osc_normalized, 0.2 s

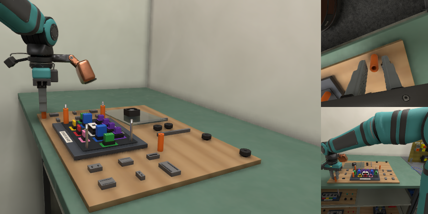R 254 592 50, 0 0 -100, -17 98 0, 27. Camera 411 -262 256, 24 94 -23, 97 -23 5

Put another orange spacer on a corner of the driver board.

[0.000, 0.000, 0.000, 0.005, -0.008, 0.000, 0.84]
